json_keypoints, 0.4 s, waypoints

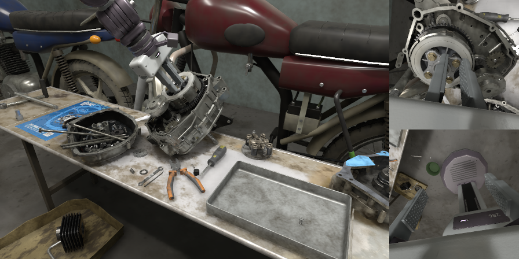R 306 43 493, 0 0 -100, 0 -100 0, 104. L 433 661 185, 59 10 -80, -62 -58 -53, 21. Camera 287 14 406, 25 85 -47, 96 -28 0
{"right": {"points": [306.4, 43.6, 612.9, 306.1, 105.5, 492.9, 306.1, -18.5, 493.0]}, "left": {"points": [361.9, 648.7, 280.7, 420.2, 648.8, 173.8, 445.3, 672.5, 195.3]}}

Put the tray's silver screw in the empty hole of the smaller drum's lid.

{"right": {"points": [305.9, 43.7, 612.9, 305.8, 105.6, 492.9, 305.9, -18.4, 492.9]}, "left": {"points": [345.0, 601.0, 316.2, 404.0, 600.8, 210.0, 423.7, 627.6, 227.6]}}
